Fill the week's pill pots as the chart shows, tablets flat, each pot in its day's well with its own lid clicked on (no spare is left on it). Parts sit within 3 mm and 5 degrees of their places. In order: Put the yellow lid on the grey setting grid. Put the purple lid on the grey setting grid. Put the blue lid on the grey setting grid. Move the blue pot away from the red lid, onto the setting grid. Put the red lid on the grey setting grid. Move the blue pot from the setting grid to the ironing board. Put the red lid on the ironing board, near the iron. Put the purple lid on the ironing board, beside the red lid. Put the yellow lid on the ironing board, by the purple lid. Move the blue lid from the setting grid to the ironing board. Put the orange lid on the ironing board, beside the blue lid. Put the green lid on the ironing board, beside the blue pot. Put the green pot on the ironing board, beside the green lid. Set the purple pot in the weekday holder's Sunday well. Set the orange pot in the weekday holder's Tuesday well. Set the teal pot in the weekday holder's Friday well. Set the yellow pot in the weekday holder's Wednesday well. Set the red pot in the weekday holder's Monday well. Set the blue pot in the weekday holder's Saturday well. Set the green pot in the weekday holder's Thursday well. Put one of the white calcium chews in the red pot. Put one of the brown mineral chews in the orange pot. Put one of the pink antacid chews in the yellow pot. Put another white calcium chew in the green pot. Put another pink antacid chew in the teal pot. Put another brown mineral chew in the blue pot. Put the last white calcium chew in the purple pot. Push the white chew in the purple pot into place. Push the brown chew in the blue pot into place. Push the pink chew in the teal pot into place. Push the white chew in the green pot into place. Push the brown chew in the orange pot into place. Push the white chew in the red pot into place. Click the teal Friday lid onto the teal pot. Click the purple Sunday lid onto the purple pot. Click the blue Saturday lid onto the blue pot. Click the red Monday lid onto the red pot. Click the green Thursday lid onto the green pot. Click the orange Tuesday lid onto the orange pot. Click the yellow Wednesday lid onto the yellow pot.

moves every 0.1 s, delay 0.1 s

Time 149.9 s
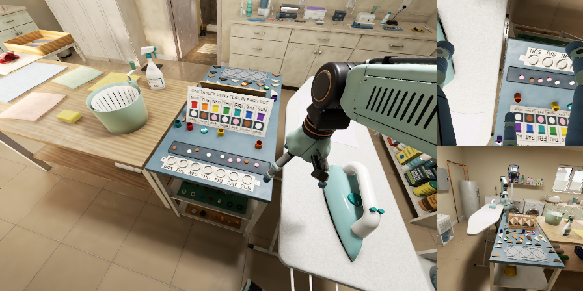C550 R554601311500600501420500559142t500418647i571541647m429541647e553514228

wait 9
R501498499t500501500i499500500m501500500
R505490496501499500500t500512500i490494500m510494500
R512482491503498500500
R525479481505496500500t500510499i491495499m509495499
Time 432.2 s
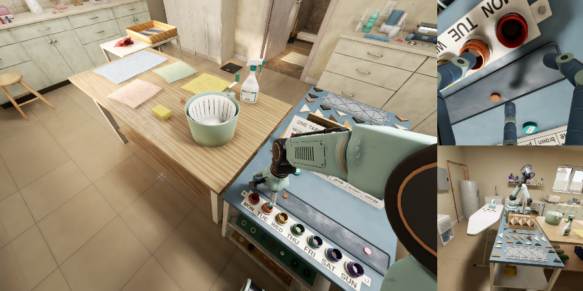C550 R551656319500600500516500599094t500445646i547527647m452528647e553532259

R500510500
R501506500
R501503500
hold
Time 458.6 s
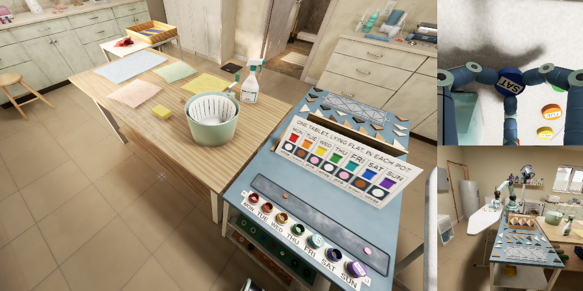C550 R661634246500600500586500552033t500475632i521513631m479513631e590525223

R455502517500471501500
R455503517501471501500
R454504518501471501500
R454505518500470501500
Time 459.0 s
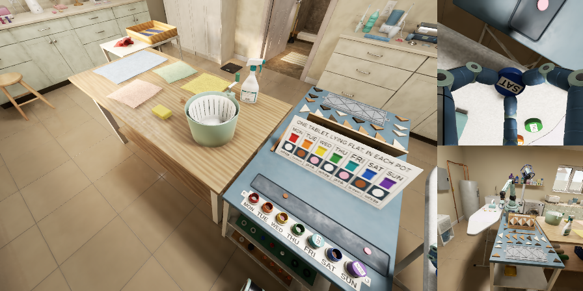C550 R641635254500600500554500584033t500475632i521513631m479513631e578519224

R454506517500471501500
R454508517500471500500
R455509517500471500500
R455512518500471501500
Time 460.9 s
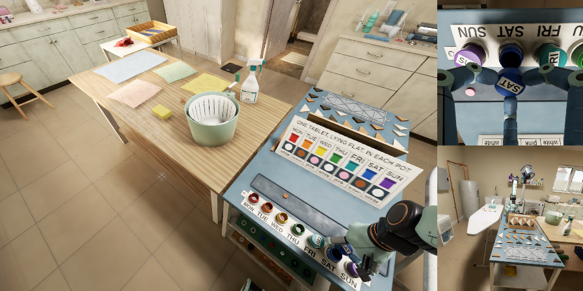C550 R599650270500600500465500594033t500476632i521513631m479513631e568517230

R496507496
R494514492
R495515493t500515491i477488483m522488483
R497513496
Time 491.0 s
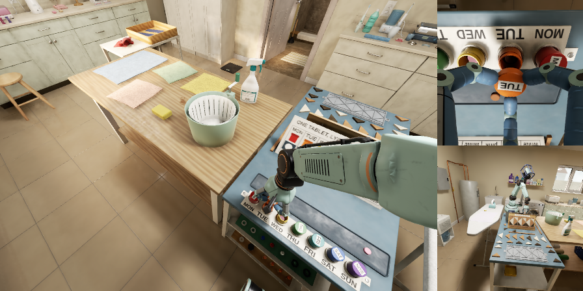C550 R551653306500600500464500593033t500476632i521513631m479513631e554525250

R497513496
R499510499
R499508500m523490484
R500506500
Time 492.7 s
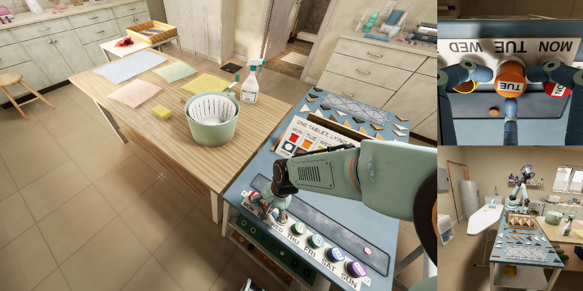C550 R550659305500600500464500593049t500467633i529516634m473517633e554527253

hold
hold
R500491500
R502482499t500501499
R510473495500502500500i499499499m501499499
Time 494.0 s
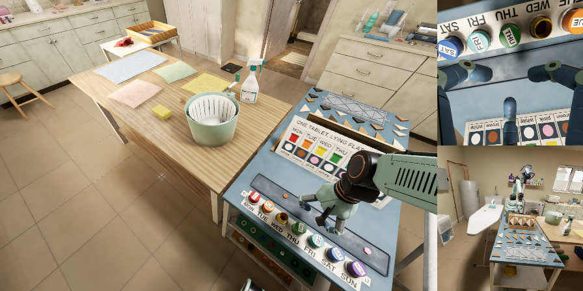C550 R587635290499600501487499599047t500468633i527516633m472516633e562515229

R559491475499511499500
R561492475500511499500
R560494475500511499500
R559495475499511499500
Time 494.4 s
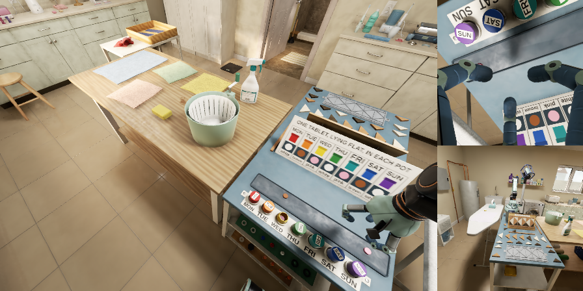C550 R613631279499600501504499600047t500468633i527516633m472516633e569516226

R560496475499511499500
R560497475499511499500
R560497475499511499500
R560498476499510499500
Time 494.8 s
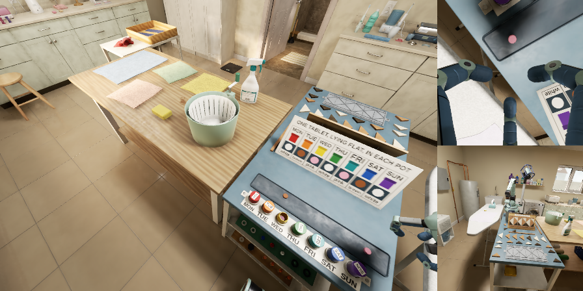C550 R639628268499600500520500598047t500468633i527516633m472516633e580521227

R561499475500511499500
R559501475500511499500
R560501474499511499500
R560502475499511499500
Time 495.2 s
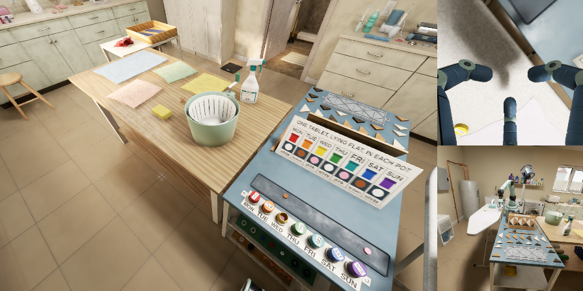C550 R665628256499600500536500593047t500468633i527516633m472516633e596530226

R559503476500511499500
R560504475500511499500
R560505475500511499500
R557507477500510499500
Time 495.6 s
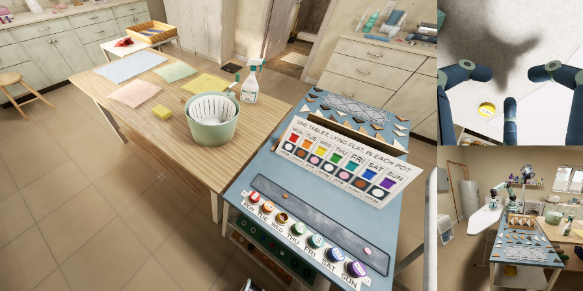C550 R691628245499600500551500586047t500468633i527516633m472516633e614546223

R555509478500510499500
R543513482500508499500
R528515488500505499500
R515509495
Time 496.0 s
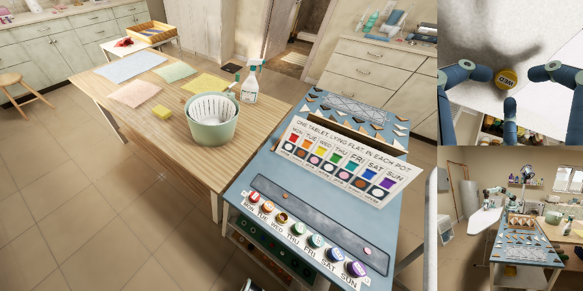C550 R712633236499600500562500579047t500468633i527516633m472516633e628570218

R505504499500501499500
R501501500
hold
hold
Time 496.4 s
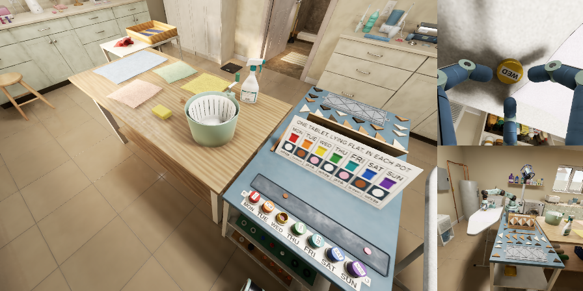C550 R715634235500600500563500578047t500468633i527516633m472516633e630573218

R500506500
R500513500
R500515500
R500514500
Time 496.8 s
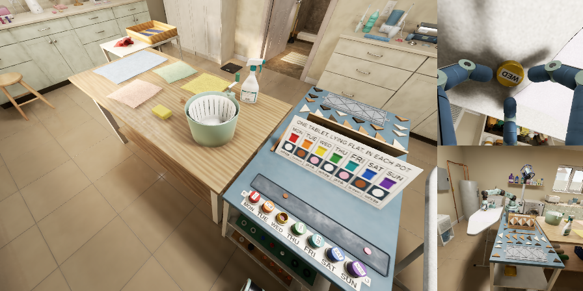C550 R715638235500600500563500578047t500468633i527516633m472516633e630573218

R500509500
R500506500
hold
hold
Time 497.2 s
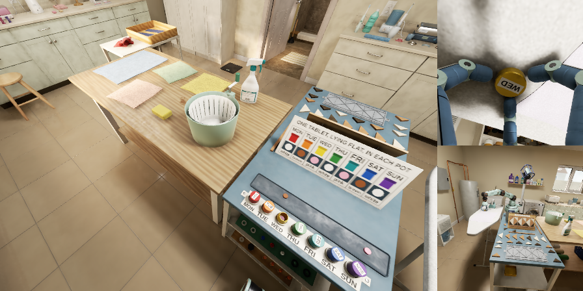C550 R715642235500600500563500578047t500468633i527516633m472516633e630574218

hold
R500500500t500505500i495497500m505497500
Rt500501500i498499499m503499499
Rt500506497i490494495m510494495
Rt500507500i496498500m504498500
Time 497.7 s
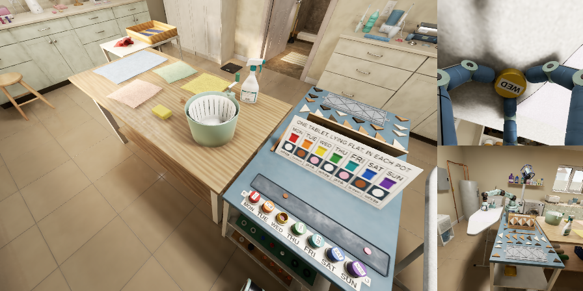C550 R715642235500600500563500578041t500471633i524514632m476514632e630574218

Rt500506501i497498502m503498502
Rt500505498i495497498m505497498
Rt500511493i485491490m515491489
Rt500517488i478487482m522486481
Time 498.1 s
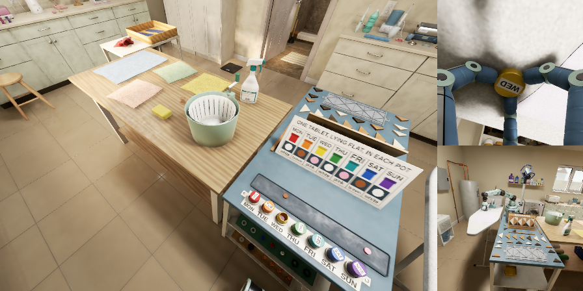C550 R715641235500600500563500578034t500475633i521513632m479513632e630573218

Rm521487483
Rt500516490
Ri479487484
Rm522487483
hold
R500499500
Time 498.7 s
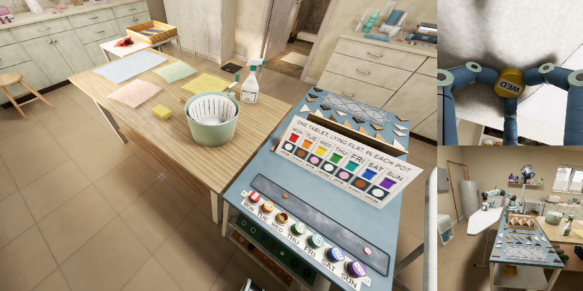C550 R715641235500600500563500578033t500475632i521513631m479513631e630574218

R499492501
R495483502500499500500
R481481508500496500500
R465483515500493500500
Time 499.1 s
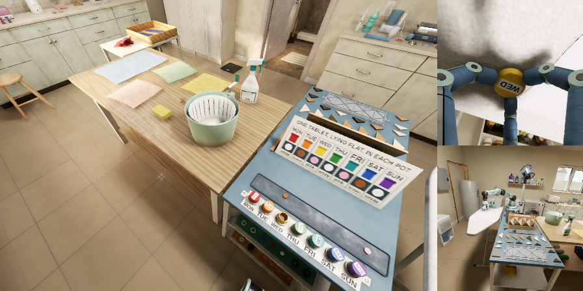C550 R711636237500600500561500579033t500475632i521513631m479513631e626565219

R451486520500490500500
R445490522499489500500
R443494524499489501500
R443496524500489501500
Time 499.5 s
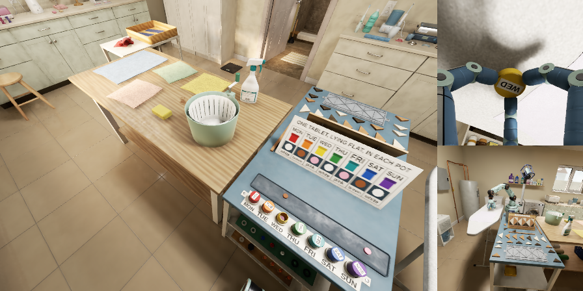C550 R688632247501600500548500588033t500475632i521513631m479513631e609541224

R441498524500488501500
R442499523500488501500
R443500524500489501500
R444500524500489501500
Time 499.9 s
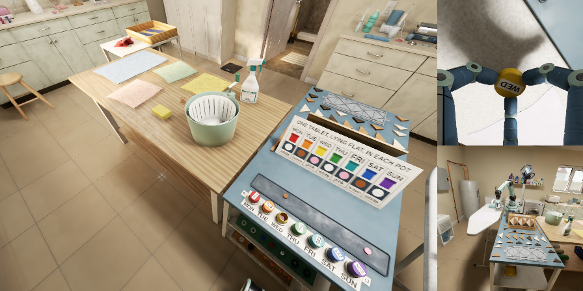C550 R662631257501600500531499595033t500475632i521513631m479513631e592527227

R444501523500489502500
R443502524500489502500i478488483
R444503524500489501500
R443504524500488501500
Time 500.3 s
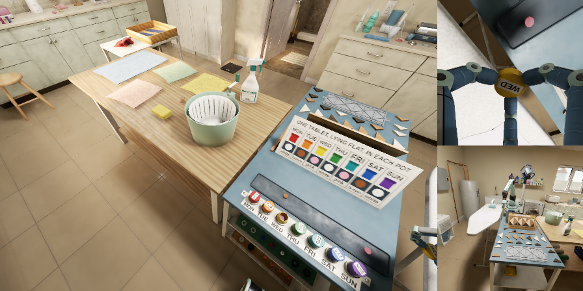C550 R637632268501600500514500599033t500475632i521513631m479513631e578520228

R443504523500489501500
R442505524500489501500
R444506524500489501500
R443507525500488501500
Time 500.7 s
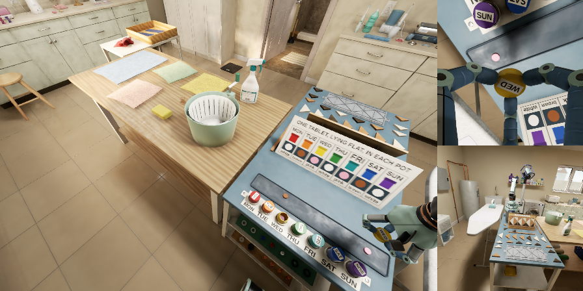C550 R612634278501600500497500600033t500475632i521513631m479513631e568517228

R444508524500488501500
R444510524500489501500
R443511524501489501500
R445513523501489501500
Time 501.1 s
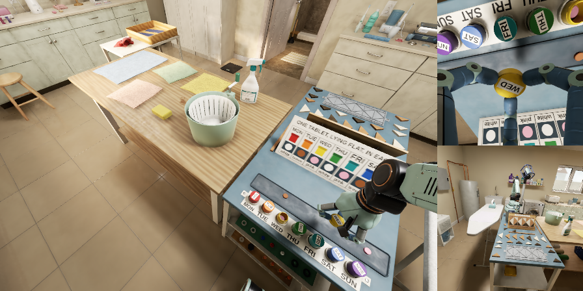C550 R587638289501600500480501598033t500475632i521513631m479513631e562516231

R446517523500489501500
R451520521500490501500
R464522516501493501500
R479521510501496501500
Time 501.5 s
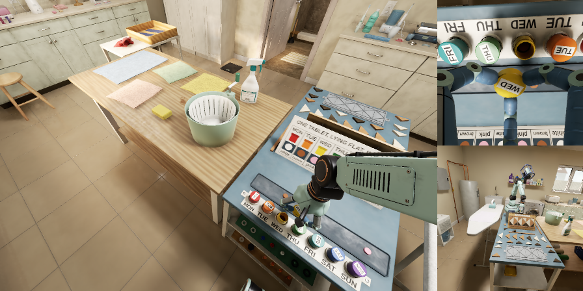C550 R566647297501600500466501594033t500475632i521513631m479513631e558520240

R491513505
R498504501500500501500
hold
hold
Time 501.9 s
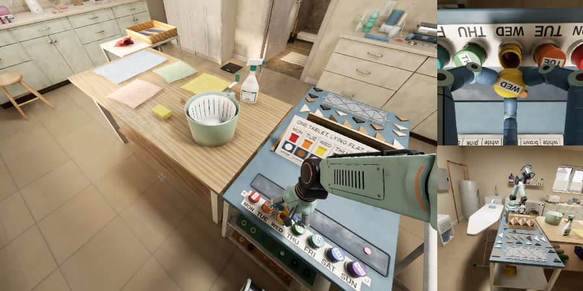C550 R564650298500600500464500593033t500475632i521513631m479513631e558521243

R496507496
R493514492
R494516493
R497513497i478488483m522488483
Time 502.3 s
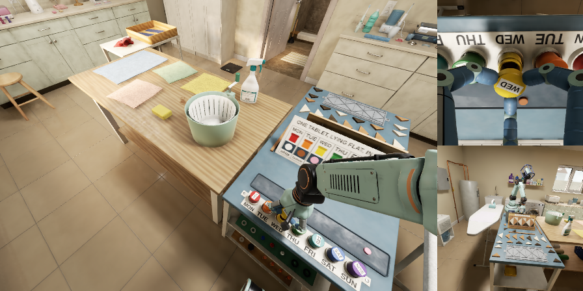C550 R562655296500600500464500593033t500475632i521513631m479513631e558522245

R499510499
R500507500
R500506500
R500506500
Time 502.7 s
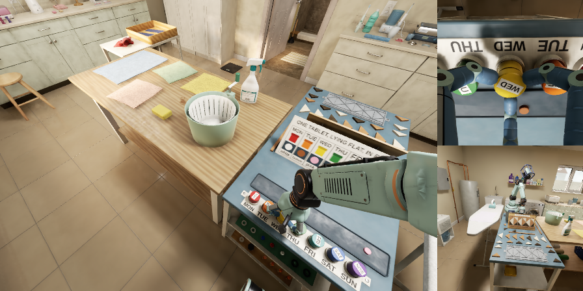C550 R561658296500600500464500593033t500475632i521513631m479513631e558524247

R500505500
R500505500
hold
Ri478489485
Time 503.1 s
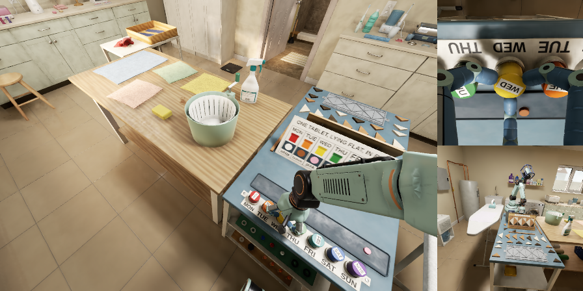C550 R561659296500600500464500593033t500475632i521513630m479513631e559524248

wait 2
R500502500t500509495i487493492m514493492
R500500500t500501500i498499500m502499500
Rt500498500i501501500m499501500
Rt500496500i503502500m497502500
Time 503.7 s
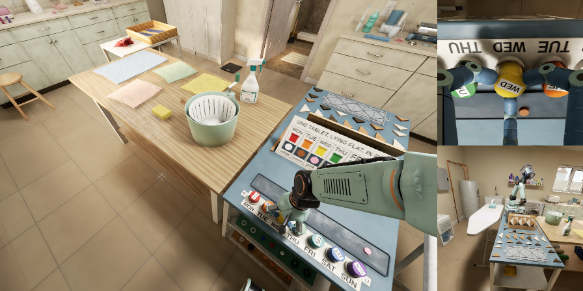C550 R561659296500600500464500593035t500474632i521513631m478513632e558524248

Rt500493501i506503503m494503502
Ri508504503m493503502
Ri505502502m495502502
Rm498501501
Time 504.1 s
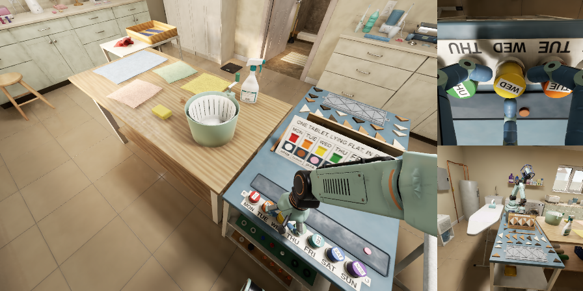C550 R561659296500600500464500593049t500467633i528517633m472516633e558524248

hold
hold
R500492500
R501483499t500499503i504502506m496502506
R505473495t500496505
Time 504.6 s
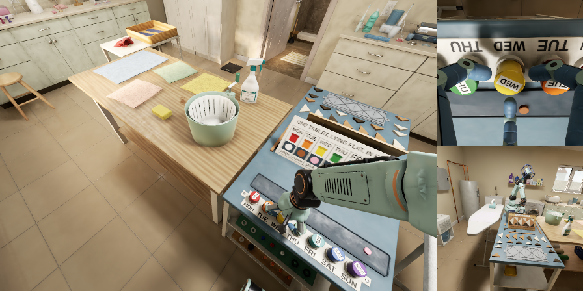C550 R562655296500600500464500593052t500467634i530517635m470517636e558523245

R510465492m497502504
R513454490
R515448489t500499501
R515446488
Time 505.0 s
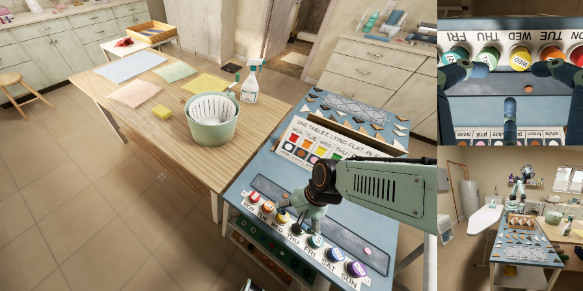C550 R567636291500600501465499593059t500463639i533519639m467519640e557514229

R515450488
R513464489t500499501
R511481490
R506492494
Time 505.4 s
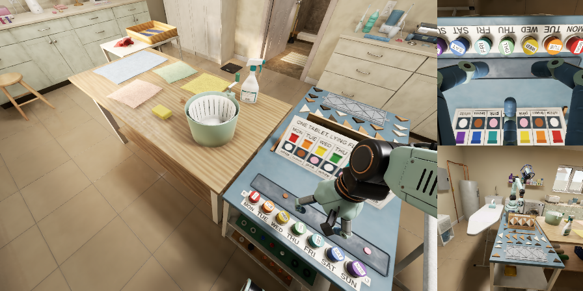C550 R572620286500600501464499593059t500462640i533519639m467519640e555510216

R502498498
hold
hold
hold
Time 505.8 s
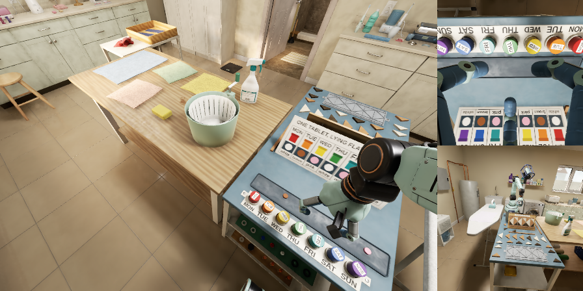C550 R573619286500600500464500593059t500462640i533519639m467519640e555510215

hold
hold
hold
hold
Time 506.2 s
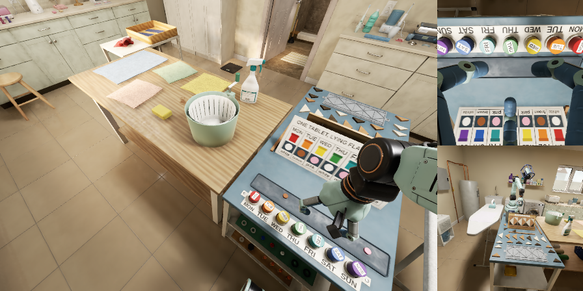C550 R573619286500600500464500593059t500462640i533519639m467519640e555510215

hold
hold
hold
hold
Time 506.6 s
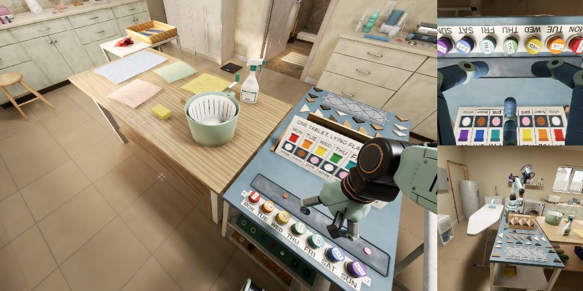C550 R573619286500600500464500593059t500462640i533519639m467519640e555510215

done
